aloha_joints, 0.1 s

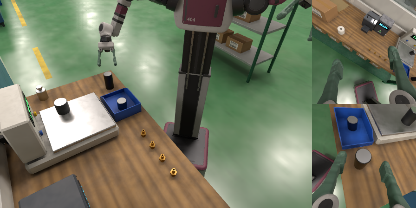R joints -63 57 86 -6 40 -138, 130 -498 993, 73 24 -64, 31 -95 0, 76. L joints 14 118 109 -50 44 23, 437 275 1406, 68 -37 -63, -8 -89 45, 100. Torso joints 922. Camera 1124 8 1656, -72 -16 -67, -22 98 0
[0.241, 2.057, 1.894, -0.867, 0.768, 0.400, 1.00, -1.102, 0.992, 1.496, -0.104, 0.695, -2.413, 0.76, 0.922]

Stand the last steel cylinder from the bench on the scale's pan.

[0.239, 2.060, 1.894, -0.863, 0.765, 0.397, 1.00, -1.064, 0.970, 1.478, -0.156, 0.686, -2.376, 0.76, 0.922]
